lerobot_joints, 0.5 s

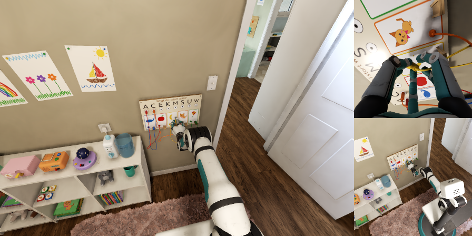R joints 1 80 69 -1 -59 -108, 907 -9 874, 100 0 0, 0 95 -31, 23, tips 0 -16 147, 25 -8 147, 17 23 146, -7 11 147, -32 -11 146. Torso joints 703. Base. Head -12 40. Camera 25 169 1668, 75 -16 -64, -21 -98 0
{"j1.pos": 0.8, "j2.pos": 79.9, "j3.pos": 69.3, "j4.pos": -0.9, "j5.pos": -59.2, "j6.pos": -107.5, "grip.pos": 14, "thumb_x.pos": 0.0, "thumb_y.pos": -15.8, "thumb_z.pos": 146.7, "index_x.pos": 24.8, "index_y.pos": -8.2, "index_z.pos": 146.7, "middle_x.pos": 17.4, "middle_y.pos": 23.4, "middle_z.pos": 146.4, "ring_x.pos": -7.3, "ring_y.pos": 11.2, "ring_z.pos": 147.5, "little_x.pos": -32.5, "little_y.pos": -10.7, "little_z.pos": 146.4, "t1.pos": 702.6, "forward.pos": 0.0, "left.pos": 0.0, "turn_left.pos": 0.0, "pan.pos": -11.9, "tilt.pos": 40.0}

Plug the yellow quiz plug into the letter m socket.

{"j1.pos": 1.0, "j2.pos": 75.7, "j3.pos": 74.9, "j4.pos": -1.1, "j5.pos": -60.6, "j6.pos": -107.5, "grip.pos": 12, "thumb_x.pos": 0.0, "thumb_y.pos": -14.4, "thumb_z.pos": 146.9, "index_x.pos": 21.8, "index_y.pos": -7.1, "index_z.pos": 146.1, "middle_x.pos": 16.2, "middle_y.pos": 22.1, "middle_z.pos": 146.7, "ring_x.pos": -6.6, "ring_y.pos": 9.5, "ring_z.pos": 146.6, "little_x.pos": -25.2, "little_y.pos": -8.0, "little_z.pos": 146.4, "t1.pos": 702.7, "forward.pos": 0.0, "left.pos": 0.0, "turn_left.pos": 0.0, "pan.pos": -11.9, "tilt.pos": 40.0}
